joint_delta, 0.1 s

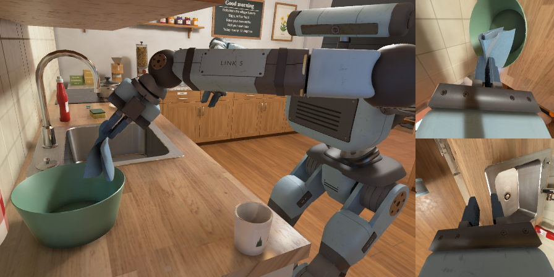R joints 128 66 -123 141 -108 54 -8, 452 -248 190, 52 29 -80, 85 -9 52, 26. L joints 101 20 -101 68 74 -53 -46, 849 102 221, 67 -16 -73, -71 16 -68, 5. Torso joints 283. Camera 898 666 396, -42 -85 -33, -90 43 4

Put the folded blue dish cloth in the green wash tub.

R500500500500501500500500 L472435512363532523417495
